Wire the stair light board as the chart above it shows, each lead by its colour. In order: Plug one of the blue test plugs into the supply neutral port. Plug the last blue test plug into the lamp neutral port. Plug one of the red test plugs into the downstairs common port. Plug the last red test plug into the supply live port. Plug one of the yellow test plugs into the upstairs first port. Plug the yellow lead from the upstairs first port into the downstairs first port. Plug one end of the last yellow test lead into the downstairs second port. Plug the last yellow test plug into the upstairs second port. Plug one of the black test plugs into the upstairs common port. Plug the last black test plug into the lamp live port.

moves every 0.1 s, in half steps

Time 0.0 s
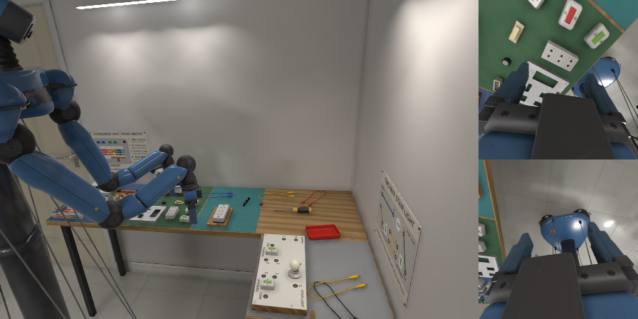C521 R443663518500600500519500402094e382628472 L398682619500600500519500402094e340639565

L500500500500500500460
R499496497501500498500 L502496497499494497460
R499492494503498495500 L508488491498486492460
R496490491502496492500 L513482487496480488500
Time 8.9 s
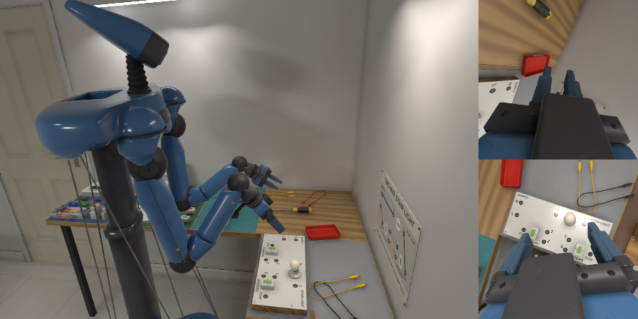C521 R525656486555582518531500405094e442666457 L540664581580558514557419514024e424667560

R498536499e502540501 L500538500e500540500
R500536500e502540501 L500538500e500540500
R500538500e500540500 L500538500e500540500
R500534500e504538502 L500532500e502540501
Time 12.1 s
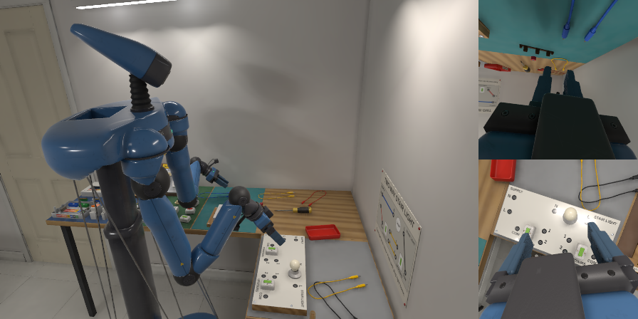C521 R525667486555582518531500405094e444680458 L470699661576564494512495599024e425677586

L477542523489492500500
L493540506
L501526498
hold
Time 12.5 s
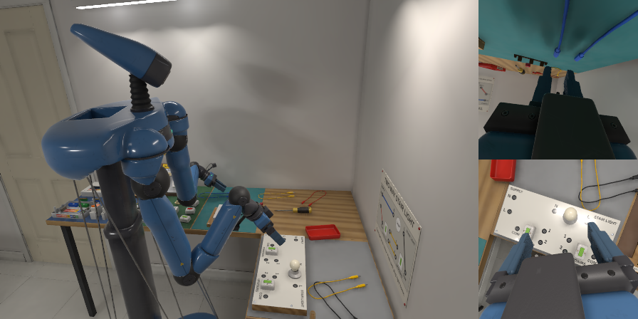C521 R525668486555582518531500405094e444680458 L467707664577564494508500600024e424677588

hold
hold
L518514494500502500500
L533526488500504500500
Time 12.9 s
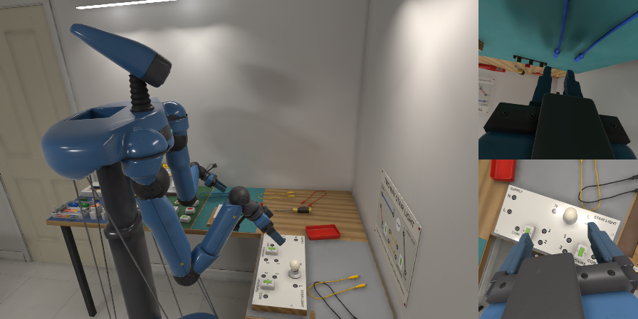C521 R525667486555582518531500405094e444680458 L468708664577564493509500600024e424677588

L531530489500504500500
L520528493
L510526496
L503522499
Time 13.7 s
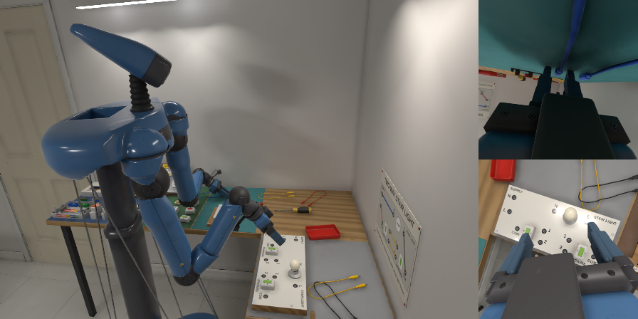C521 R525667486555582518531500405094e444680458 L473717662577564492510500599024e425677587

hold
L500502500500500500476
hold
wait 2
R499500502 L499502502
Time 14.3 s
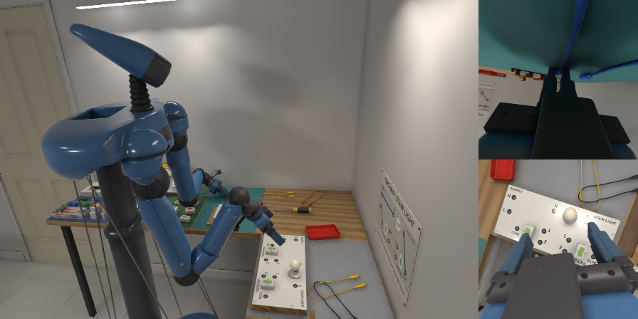C521 R525668486555582518531500405094e444680458 L473717662577564492511500599010e425677587

hold
L499498502
L499474502
R502498501 L502444501503502499500
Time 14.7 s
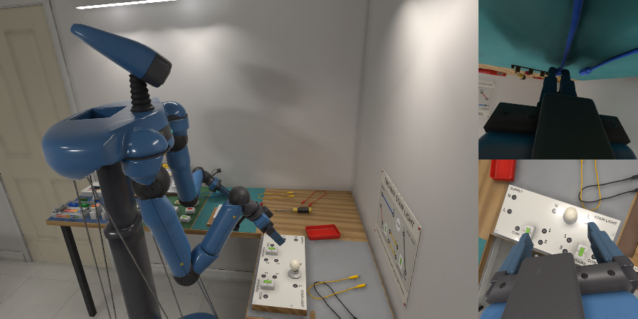C521 R525668486555582518531500405094e444680458 L473713662577564492510500599010e425677587

R504494506501498498500 L501430503515506500500
R504492510502496496500 L502430505527510498500
R505490515502496496500 L503436508531512498500
R508488518502498496500 L503444508533514499500
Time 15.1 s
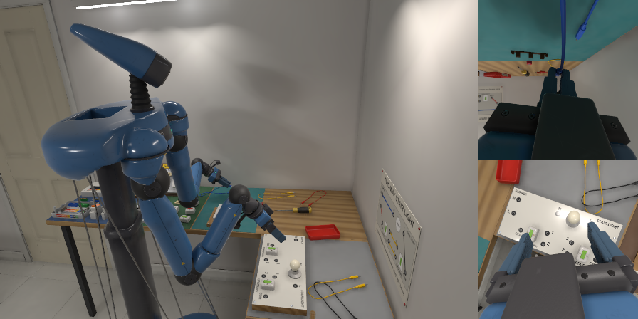C521 R526666489556580520533500406094e445680458 L474698663577564499518479596010e426677586

R508488518502498496500 L504450506535514499500
R506490516502496496500 L505452504535514499500
R506490516502496496500 L504450502534514501500
R506490516502496496500 L504450502532512500500
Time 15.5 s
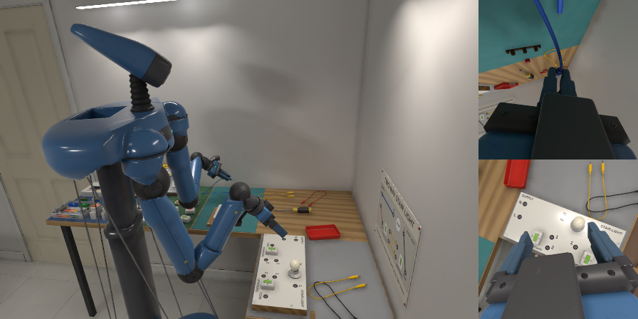C521 R528663493558578522536500407094e447679460 L475687664577564508528455585010e426678584

R506490516502496496500 L506452500532512500500
R506492518502496496500 L506454500534514501500
R506492518502496496500 L505454498534514501500
R506492518502496496500 L505454498534514501500
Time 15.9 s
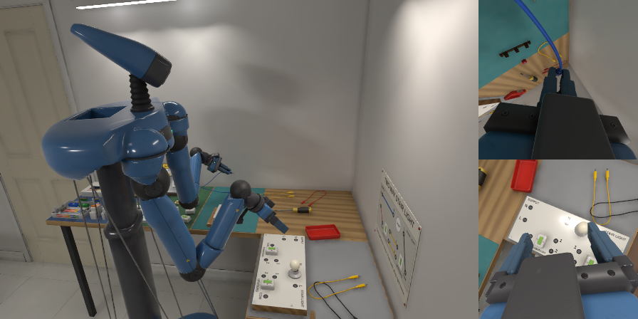C521 R529662497559577525538500408094e448679461 L476677664577561517537435567010e426678583

R506492518 L507454499533514503500
R506492516501496498500 L508454497533514503500
R506494518501496498500 L508452497533514503500
R506494518501496498500 L509452495533514503500
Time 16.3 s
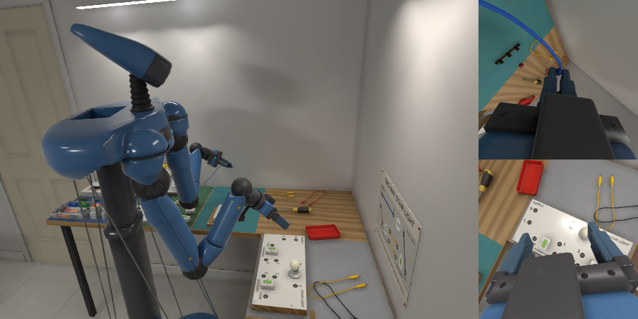C521 R531660501560576527541500409094e450678463 L478666663578558524545422544010e426678584

R508494518501496498500 L511454494533514503500
R508496518501496498500 L511454494533514503500
R506496518 L511454494533514503500
R506496518503498499500 L512454492533514505500
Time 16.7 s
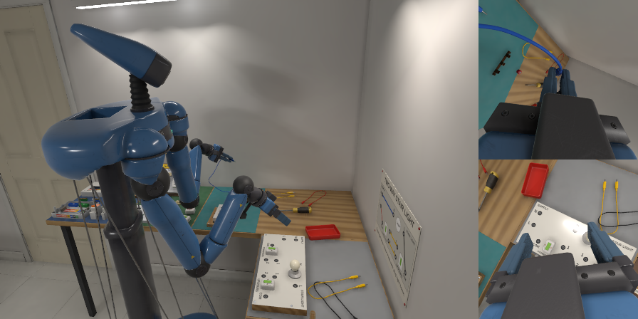C521 R532659505560575529543500410094e452677464 L480656662579553530550415517010e427678584

R508496518503496499500 L515454491533514505500
R508498518501496498500 L515454491533514503500
R506498518501496498500 L515454489533514503500
R506498518500496500500 L518454488533514505500
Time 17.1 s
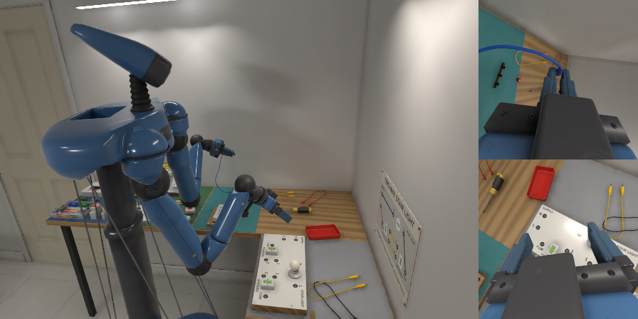C521 R534659509560574531546501411094e453677466 L483646660581548535554417490010e428677586

R508498518 L521454487534516506500
R508500518500498500500 L522456488533516503500
R507498520501496498500 L523456486533516503500
R505498519 L524456484533516505500
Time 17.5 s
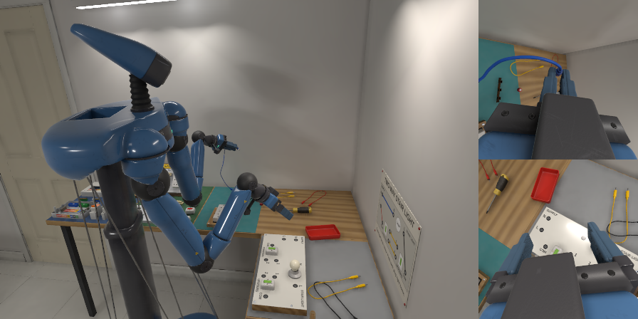C521 R535659513559574533548500412094e455676468 L489636657583542536554425462010e430676588

R506500518500496500500 L525458482533516505500
R508500518 L527458481533516505500
R507500520500496500500 L530458480532516502500
R507498520 L531458478532516502500
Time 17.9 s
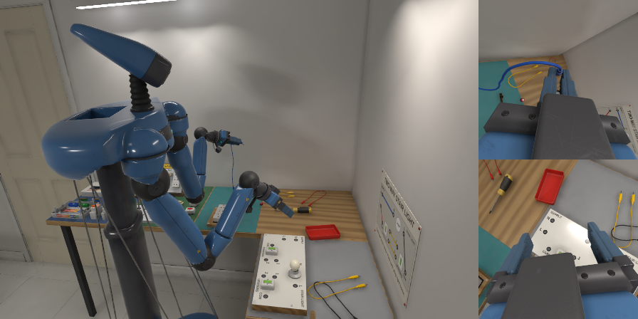C521 R537659518558574534550500414094e457675469 L495627652587535535550439438010e433675592

R508500518500498500500 L532458476533516503500
R506500518500498500500 L535460473533518503500
R506500518500496500500 L538460472532518502500
R507500520 L538460470532518502500
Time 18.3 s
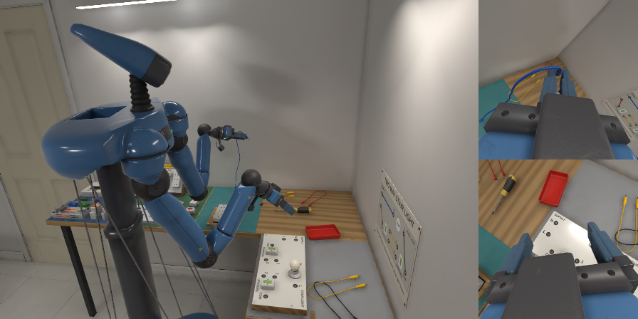C521 R538659522557574535552500415094e459674471 L503618646590529532542459419010e437673595

R507500520500496500500 L539462469532518502500
R507500520 L542462466530520502500
R507500520500498500500 L543462464530520500500
R507500520500498500500 L544464462530520500500
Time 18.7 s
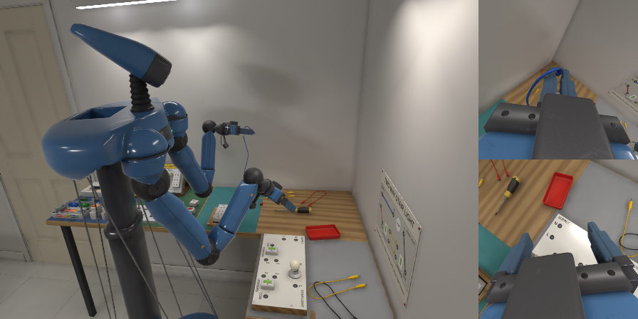C521 R540659526557574536554500416094e460673474 L513610639594523524529480406010e443671598

R508502518499496502500 L546464458530520500500
R507502520 L549464455530520500500
R507504520499498502500 L550466452530522500500
R507504520500496500500 L551468450529522497500
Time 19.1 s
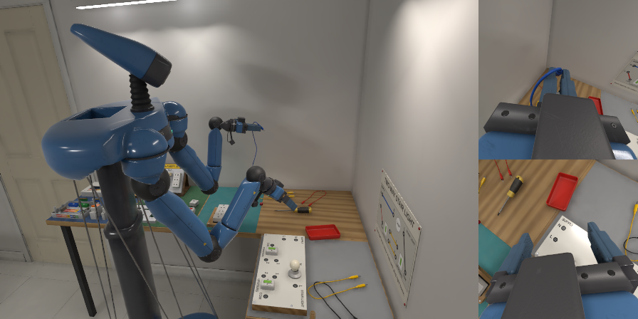C521 R542660531555575537556500417094e462671476 L524602629597518513513503401010e451667600

R507504520500496500500 L555470447528522496500
R507504520499498502500 L556470443527524498500
R506506522498498504500 L556470439529524499500
R508506523 L557472435528524496500
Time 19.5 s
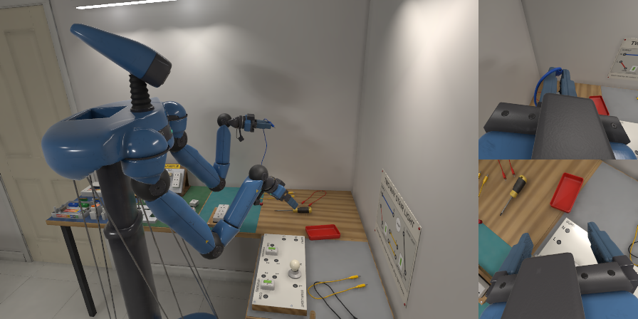C521 R543661536553576537557500418094e464670478 L537596616599515499496525403010e461664599

R508508523497496501500 L560474430526524496500
R506510522497496503500 L561478426526526496500
R508510523498498504500 L562480420526528496500
R508510523498498504500 L561480415525528497500
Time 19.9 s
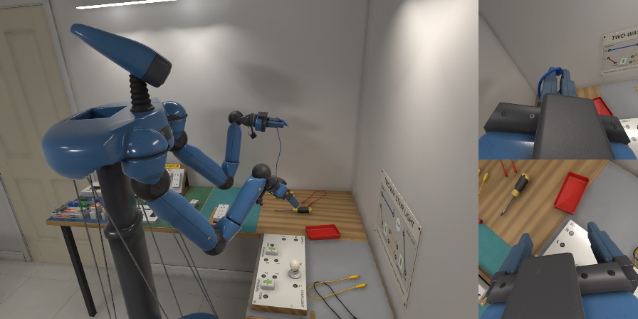C521 R545664541550578537559500419094e466668481 L551591598597514482478544413010e472659595

R506512522497496503500 L558482412523526497500
R506512522497496503500 L556486406521526496500
R505514519498498504500 L553488405521526496500
R505514519498498504500 L548488405519526495500
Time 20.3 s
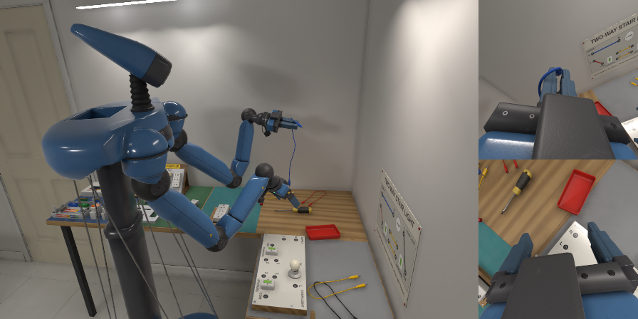C521 R547667546547580536561500421094e468666483 L564588578592516465463558428010e483654588

R504510517497498503500 L539490412518524494500
R503508514 L531494424515520495500
R502508512499498502500 L523496438510516498500
R501506509499498502500 L516496452507512499500
